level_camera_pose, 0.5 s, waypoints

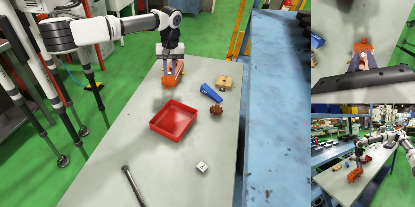R 42 465 686, -1 100 0, -100 -1 0, 22. Base. Camera 536, -3 69 72, 100 4 0
R510616421499600500400499500022 B500500500

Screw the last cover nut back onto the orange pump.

R510616421499600499453499411022
